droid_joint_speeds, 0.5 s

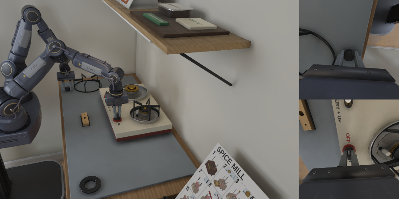R joints -31 64 -77 72 46 75 55, 571 -279 111, 0 0 -100, 100 0 0, 11. L joints -31 30 -46 127 4 28 76, 347 252 29, 0 -1 -100, -100 1 0, 31. Torso joints 474. Base. Camera 335 -1343 827, 31 81 -50, 94 -34 4

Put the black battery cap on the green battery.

[0.02, 0.02, 0.02, 0.01, 0.01, -0.03, -0.01, 1.00, 0.01, 0.00, 0.00, -0.01, 0.00, 0.00, 0.00, 0.77, -0.001, 0.000, 0.000, 0.000]
